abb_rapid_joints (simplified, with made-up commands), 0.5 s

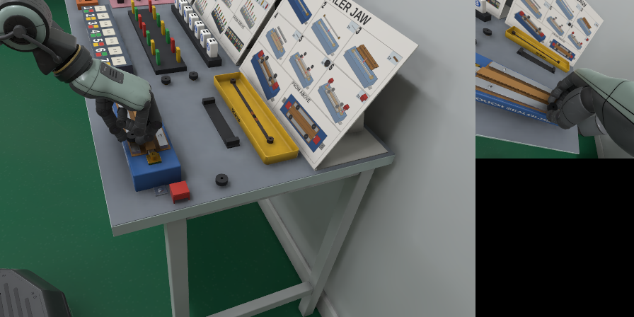R joints 13 -7 105 -6 -62 9, 526 -104 875, 0 0 -100, 93 -37 0, 15, tips 19 40 148, 31 74 150, 8 73 149, -13 52 68. Torso joints 789. Base. Camera 375 -690 1361, 42 61 -68, 86 -51 7
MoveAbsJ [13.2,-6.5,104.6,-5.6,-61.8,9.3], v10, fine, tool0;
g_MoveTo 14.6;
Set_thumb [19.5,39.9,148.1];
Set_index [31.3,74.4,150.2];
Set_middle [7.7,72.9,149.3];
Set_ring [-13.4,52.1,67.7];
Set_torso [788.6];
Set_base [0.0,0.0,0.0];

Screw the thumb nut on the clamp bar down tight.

MoveAbsJ [2.1,-3.2,101.3,-29.4,-74.7,53.3], v200, fine, tool0;
g_MoveTo 0.8;
Set_thumb [21.6,48.6,145.3];
Set_index [29.2,67.6,148.0];
Set_middle [7.9,69.0,147.4];
Set_base [0.1,0.0,0.0];
